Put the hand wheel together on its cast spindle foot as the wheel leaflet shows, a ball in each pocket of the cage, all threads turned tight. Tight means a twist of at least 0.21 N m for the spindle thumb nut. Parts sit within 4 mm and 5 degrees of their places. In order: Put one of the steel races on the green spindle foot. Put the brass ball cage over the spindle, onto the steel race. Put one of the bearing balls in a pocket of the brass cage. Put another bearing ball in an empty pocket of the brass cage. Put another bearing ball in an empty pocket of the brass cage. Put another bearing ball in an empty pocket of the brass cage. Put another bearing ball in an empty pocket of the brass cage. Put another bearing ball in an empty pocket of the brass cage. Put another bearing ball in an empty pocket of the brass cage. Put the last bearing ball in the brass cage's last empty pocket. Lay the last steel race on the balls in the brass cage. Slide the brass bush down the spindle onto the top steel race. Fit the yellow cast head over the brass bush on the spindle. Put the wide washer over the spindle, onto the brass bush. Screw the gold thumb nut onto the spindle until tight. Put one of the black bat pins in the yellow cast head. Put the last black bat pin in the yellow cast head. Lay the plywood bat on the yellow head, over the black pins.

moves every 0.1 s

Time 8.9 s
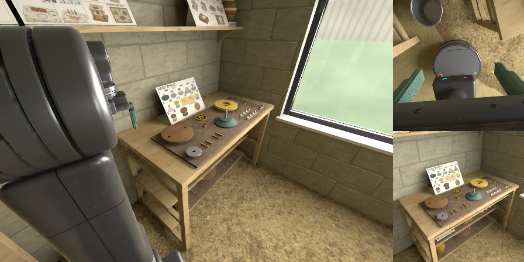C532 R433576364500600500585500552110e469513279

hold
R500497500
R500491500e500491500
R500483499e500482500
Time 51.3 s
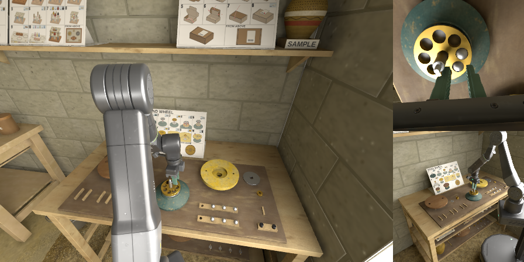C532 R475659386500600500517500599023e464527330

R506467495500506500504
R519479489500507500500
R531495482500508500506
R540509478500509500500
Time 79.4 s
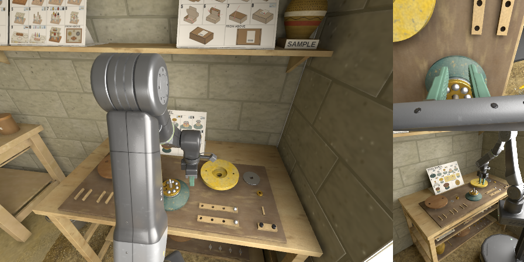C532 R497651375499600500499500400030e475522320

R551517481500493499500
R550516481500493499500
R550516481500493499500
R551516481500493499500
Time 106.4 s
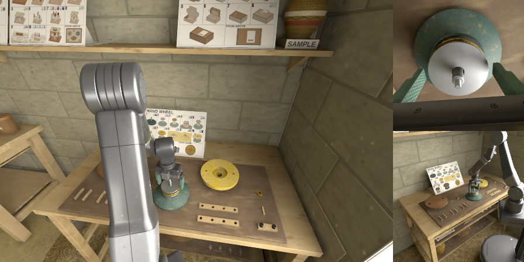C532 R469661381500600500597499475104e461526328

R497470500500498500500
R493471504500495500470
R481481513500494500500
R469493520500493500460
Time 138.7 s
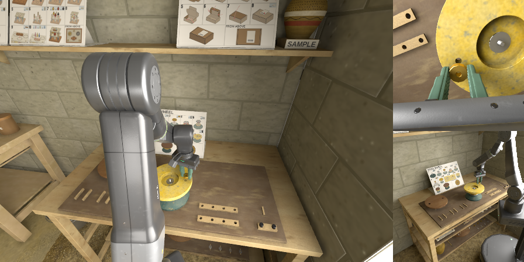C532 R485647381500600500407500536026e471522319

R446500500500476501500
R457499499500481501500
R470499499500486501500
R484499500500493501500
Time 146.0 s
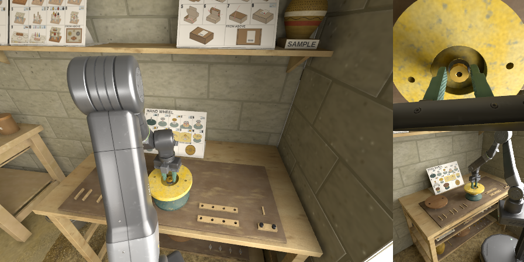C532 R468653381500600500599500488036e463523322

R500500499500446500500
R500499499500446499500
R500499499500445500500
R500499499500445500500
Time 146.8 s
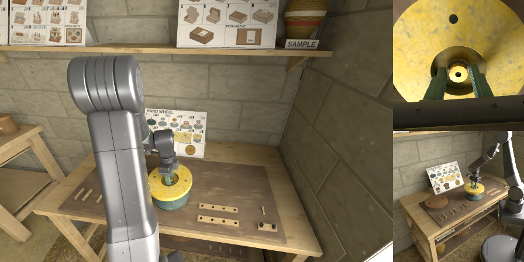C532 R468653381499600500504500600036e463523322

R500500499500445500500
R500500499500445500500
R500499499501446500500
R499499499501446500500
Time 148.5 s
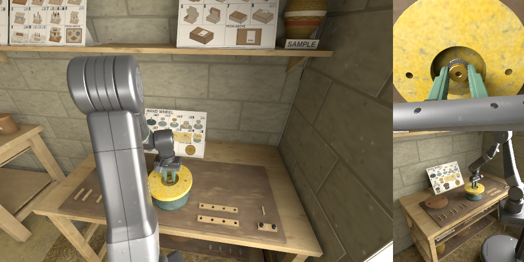C532 R469653381500600500400500510028e462523322

R500500500500534500500
R500500500500549500500
R500500500500554500500
R500500500500555500500
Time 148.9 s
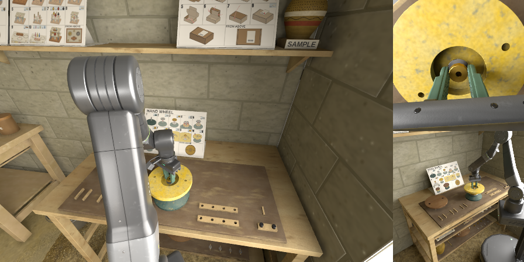C532 R469653381500600500426500567028e463523322

R500500500500555500500
R500500500500554500500
R500500500500554500500
R500500500500555500500
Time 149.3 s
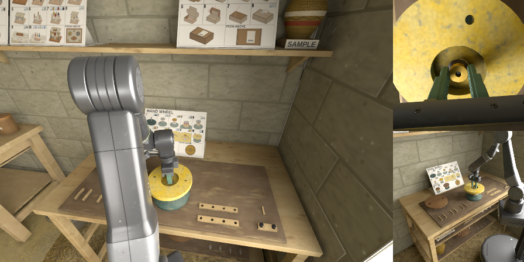C532 R469653381500600500499500600028e463523322

R500500500500555500500
R500500500500554500500
R500500500500554500500
R500500500500554500500
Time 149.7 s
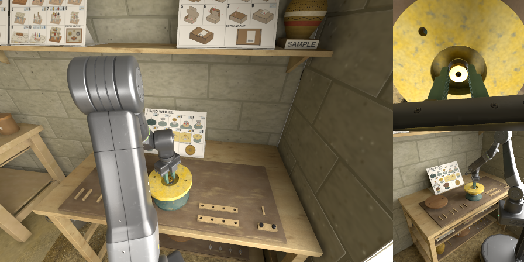C532 R469653381500600500572500569028e463523322

R500500500500555500500
R500500500500555500500
R500500500500554500500
R500500500500554500500
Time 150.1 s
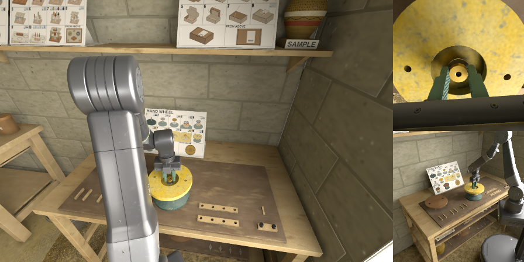C532 R469653381500600500600500494028e462523322

R500500500500555500500
R500500500500555500500
R500500500501554500500
R500500500501554500500
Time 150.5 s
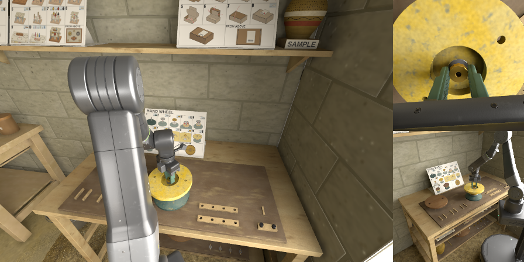C532 R469653381500600500563500423028e462523322

R499500499500555500500
R499500499500555501500
R499500500501554500500
R500500500500554500500
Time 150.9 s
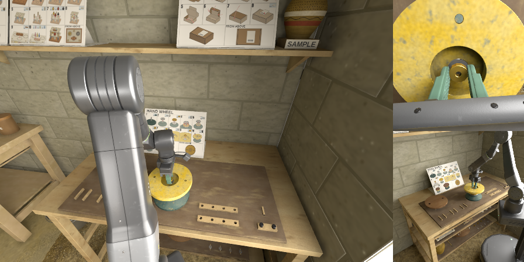C532 R468653381500600500486500401026e462523322

R500500500500555500500
R500500500500555500500
R500500500500554500500
R500500500500542500510
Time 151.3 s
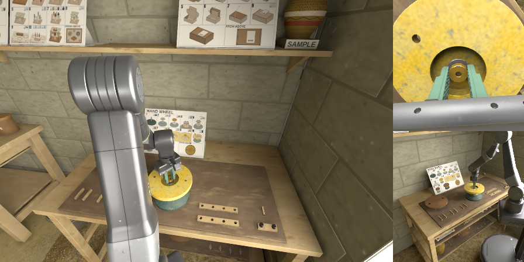C532 R469653381500600500418500443026e462523322

R500500500500520500500
R500500500500505500500
hold
hold
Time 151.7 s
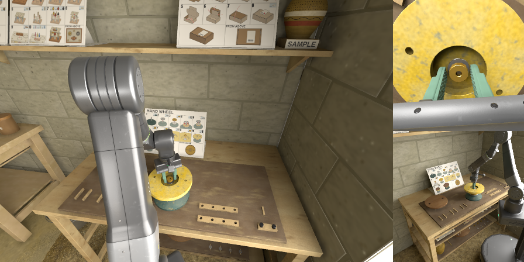C532 R469653381500600500409500459036e462523322

hold
R500499498500488500500
R499499498501466500500
R499499499501451500500
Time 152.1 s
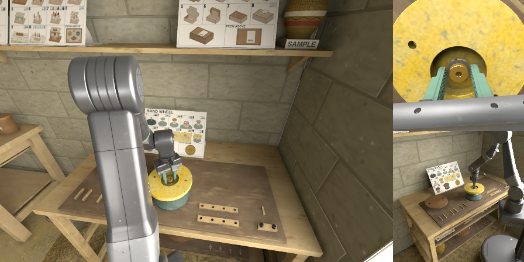C532 R468653381500600500421500438036e462523322

R500499499500446500500
R500500500500445500500
R500500499500445500500
R500499499500446500500
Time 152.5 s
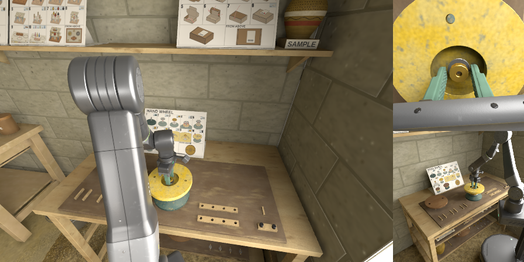C532 R468653381500600500492500400036e462523322

R500499499500446500500
R500500499500446500500
R500500499500446500500
R500499499500445500500
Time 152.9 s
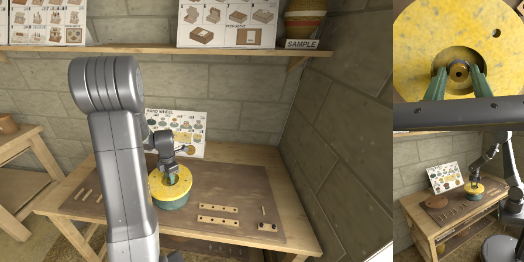C532 R468653381500600500567500426036e462523322

R500499499501445500500
R500499499501446500500
R500500499500446500500
R500500500500446500500
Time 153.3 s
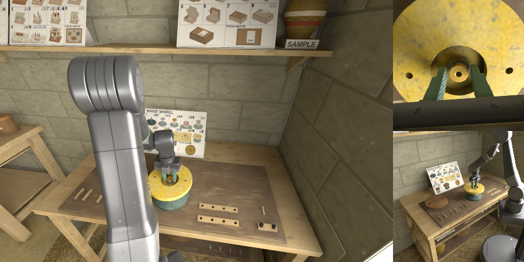C532 R468653381499600500600501499036e463523322

R500500499500446500500
R500499499500445499500
R500499499501445499500
R499499499501446500500
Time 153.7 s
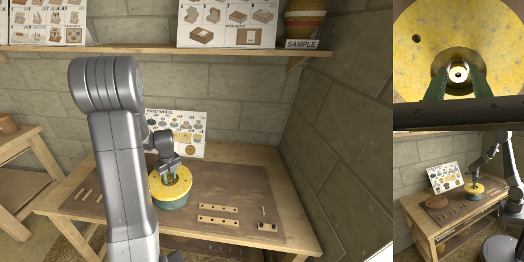C532 R469653381500600500569500573036e462523322

R500499499500446500500
R500500499500446500500
R500500499500446500500
R500499499500445500500
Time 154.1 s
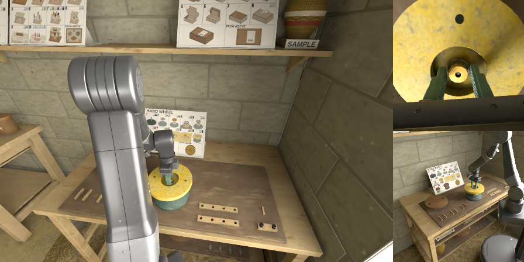C532 R468653381500600500494500600036e462523322

R500499499500445500500
R500500499501446500500
R500500499501446500500
R500499499500446500500
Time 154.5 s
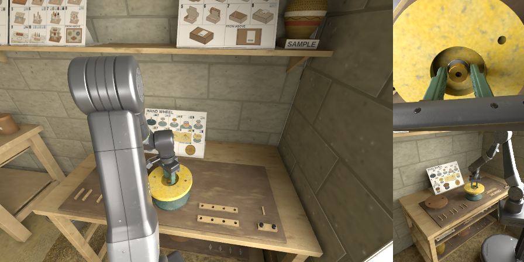C532 R469653381500600500423500563036e462523322

R500499499500445500500
R500499499500458500500
R500499499501480500500
hold
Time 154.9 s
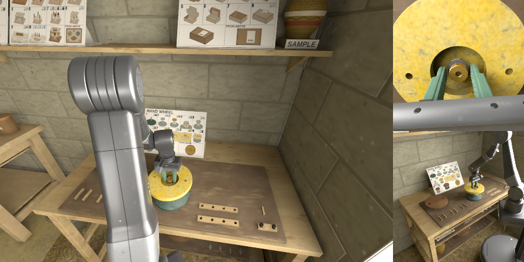C532 R469653381500600500400500510036e463523322

R500500499500500500500
hold
R500500500500500500485
hold
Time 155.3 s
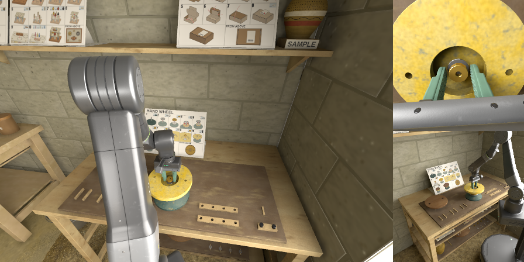C532 R469653381500600500400500509036e462523322

R499499499
hold
hold
hold
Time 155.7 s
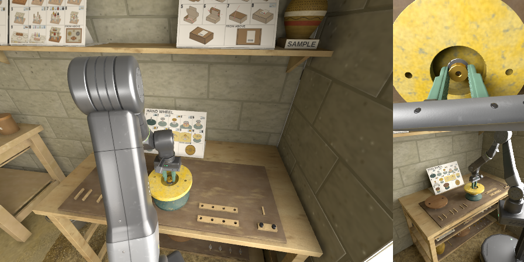C532 R468653381500600500400500509028e462523322

R500499499500512500493
R500499499500534500500
R500499499500550500500
R499499499500554500500
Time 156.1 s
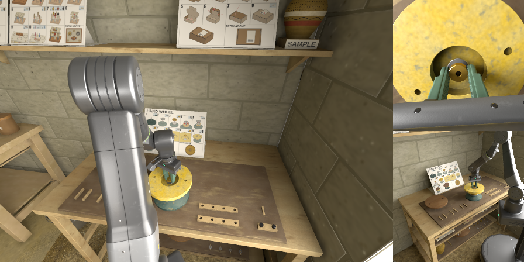C532 R469653381500600500420500560028e462523322

R499499499500554500500
R499499499500554500500
R499499499500555500500
R499499499500555501500
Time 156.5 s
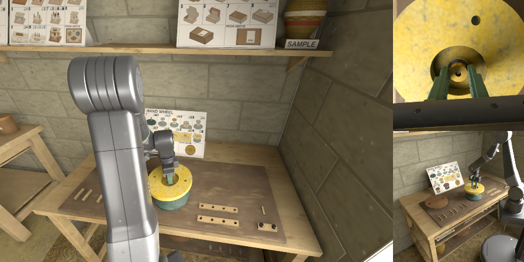C532 R469653381500600500489500599028e462523322

R499499499500554501500
R499499500500554500500
R499499500500554500500
R499499500500555500500
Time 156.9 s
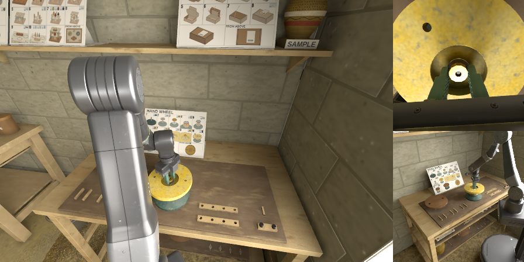C532 R469653381500600500565500576028e462523322

R499499500500555500500
R499499500500554501500
R499499500501554501500
R499500500500555500500
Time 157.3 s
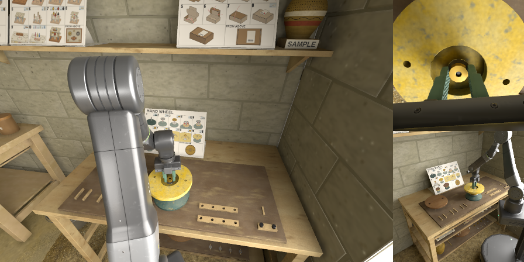C532 R468653381500600500600500504028e462523322

R500500500500555500500
R500500499500554500500
R499499499500554500500
R499499499500554500500
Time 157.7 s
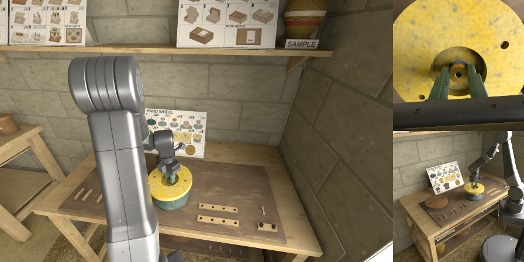C532 R469654381500600500571500429026e462523322

R499499499500554500500
R499499499500555500500
R499499499500555500500
R499500499500554500500
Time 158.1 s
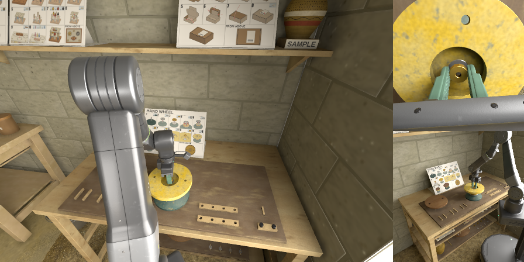C532 R469654381500600500496500400026e462523322

R499500500500554500500
R499500500500555500500
R499500500500555500500
R499500500500554500500
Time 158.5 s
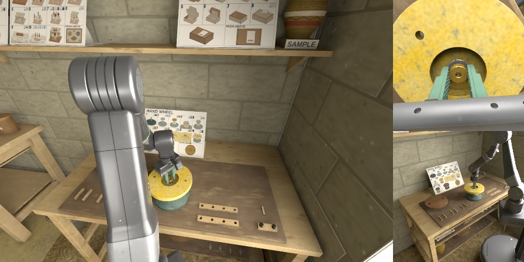C532 R469654381500600500424500435026e462523323

R499500500500542500510
R499499500501521500500
hold
hold
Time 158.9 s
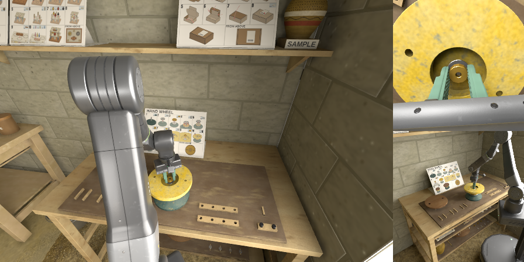C532 R468654381500600500409500459032e462523322

R499499500500499500500
hold
R500500499500487500500
R500500499500466500500
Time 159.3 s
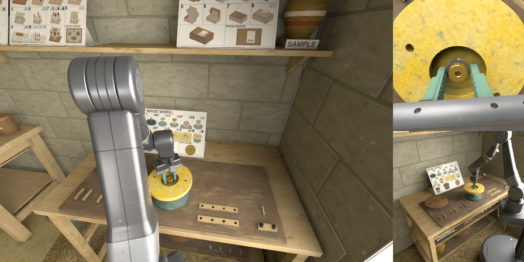C532 R468654381500600500416500446036e462523322

R500500499500451500500
R500499499500446500500
R500499499500445500500
R500499499500446500500
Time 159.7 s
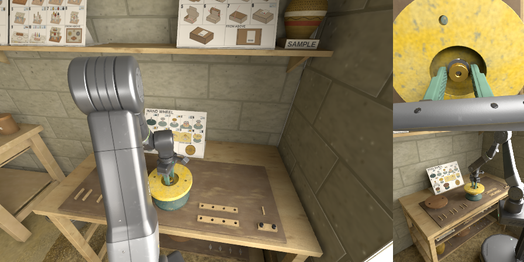C532 R468654381500600500481500402036e462523322

R500500499500446500500
R500500499500445500500
R500500499500445500500
R500499499500446500500
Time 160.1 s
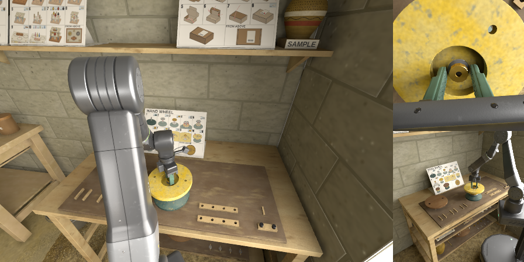C532 R468654381500600500559500420036e462523322

R500499499500446500500
R500499500500446500500
R500500500500446500500
R500500499500446500500
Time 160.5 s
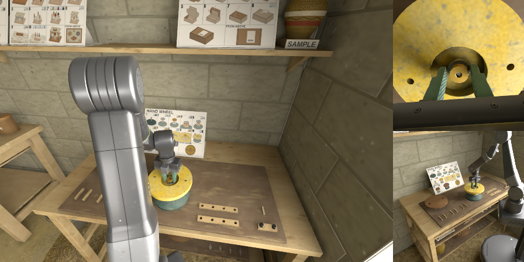C532 R468654381500600500599500488036e462524323

R500499499500445500500
R500499499500445500500
R500499499500446500500
R500500499500446500500
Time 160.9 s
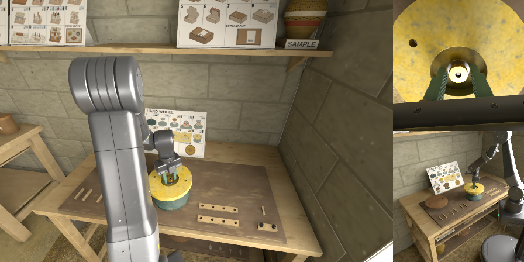C532 R468654381500600500576500565036e462523323

R500499499501446500500
R500499499501446500500
R500499499500445500500
R500500499500445500500
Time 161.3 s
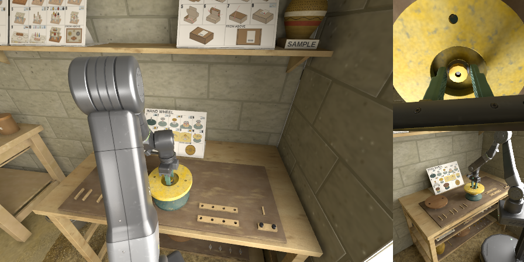C532 R469654381500600500504500600036e462523322

R500500499500446500500
R500499499501446500500
R499499499501445500500
R500500499500445500500
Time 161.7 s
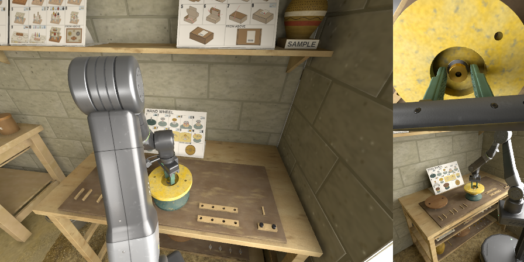C532 R468654381500600500429500571036e462523322

R500500499500446500500
R500499499501446500500
R500499499501458500500
R500499499500480500500
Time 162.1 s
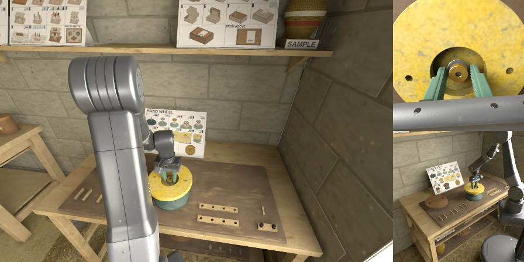C532 R469654381500600500401500511036e462523322

R500500500500495500500
hold
hold
R500499499500500500485
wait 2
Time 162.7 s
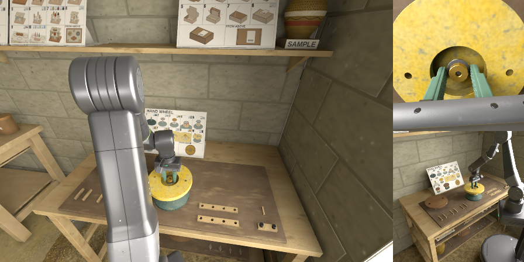C532 R469654381500600500400500509036e462523323

hold
hold
hold
R500499499500513500492
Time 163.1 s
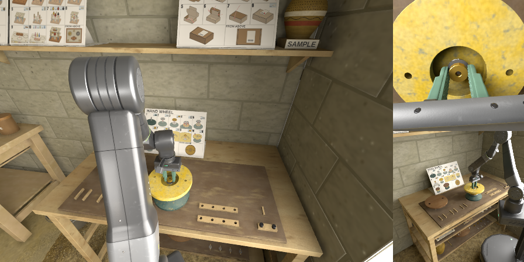C532 R469654381499600500401499512028e462523323

R500499499500534500500
R500499499500549500500
R499500499500554500500
R499500499500555500500
